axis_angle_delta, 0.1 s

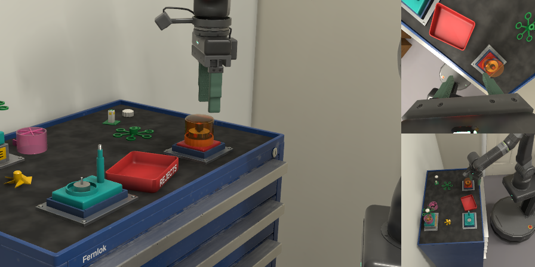R 470 -29 130, 0 1 -100, 45 -89 -1, 69. Base. Camera 210 1123 445, 22 -93 -31, -97 -24 3

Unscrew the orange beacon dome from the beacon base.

position: 2.3 -4.8 -0.7; rotation: 0.00 0.00 -1.00 16.0
base: 0.0 0.0 0.0
